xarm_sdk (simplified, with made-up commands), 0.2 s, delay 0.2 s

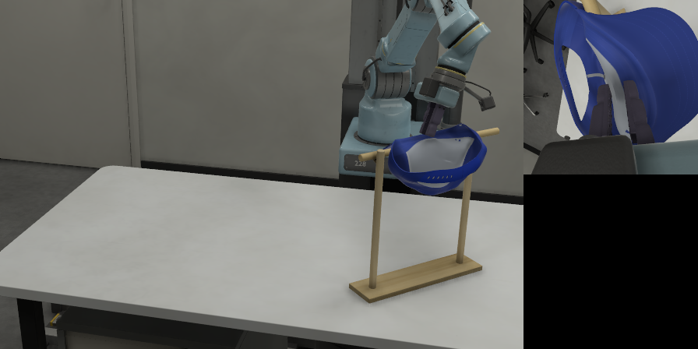R 714 139 325, 32 -25 -91, -85 -49 -17, 14. Base. Camera 2261 165 829, -90 -21 -37, -23 97 0
arm.set_servo_cartesian([713.7, 139.1, 325.3, -169.5, -21.8, -63.9])
arm.set_gripper_position(164)
base.move(0.0, 0.0, 0.0)

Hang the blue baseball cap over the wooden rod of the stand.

arm.set_servo_cartesian([710.2, 135.6, 376.0, -169.4, -21.8, -64.0])
arm.set_gripper_position(198)
base.move(-0.1, -0.3, 0.0)
